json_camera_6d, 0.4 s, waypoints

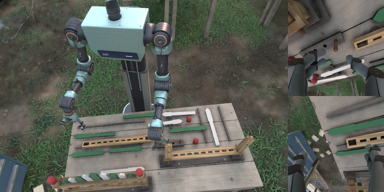R -473 204 1292, -10 69 71, 98 17 -4, 126, tips 0 -75 146, 12 74 147, -12 74 147. L 103 286 1264, 19 34 92, -90 -33 30, 44, tips 0 31 146, 12 -30 147, -12 -30 147. Base. Camera 1323, -8 -56 -82
{"right": {"position": [-0.473, 0.204, 1.292], "rotation": [0.149, -0.699, 0.699, 0.984, 0.174, -0.036], "gripper": 0.126, "thumb": [0.000, -0.075, 0.146], "index": [0.012, 0.074, 0.147], "middle": [-0.012, 0.074, 0.147]}, "left": {"position": [0.103, 0.286, 1.264], "rotation": [-0.404, 0.882, -0.245, -0.896, -0.326, 0.302], "gripper": 0.044, "thumb": [0.000, 0.031, 0.146], "index": [0.012, -0.030, 0.147], "middle": [-0.012, -0.030, 0.147]}, "base": [0.000, 0.000, 0.000]}

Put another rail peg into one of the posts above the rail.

{"right": {"position": [-0.473, 0.205, 1.292], "rotation": [0.149, -0.698, 0.700, 0.984, 0.175, -0.036], "gripper": 0.126, "thumb": [0.000, -0.075, 0.146], "index": [0.012, 0.074, 0.147], "middle": [-0.012, 0.074, 0.147]}, "left": {"position": [0.106, 0.304, 1.290], "rotation": [-0.404, 0.881, -0.245, -0.896, -0.326, 0.303], "gripper": 0.025, "thumb": [0.000, 0.019, 0.144], "index": [0.012, -0.020, 0.145], "middle": [-0.012, -0.019, 0.146]}, "base": [0.000, 0.000, 0.000]}
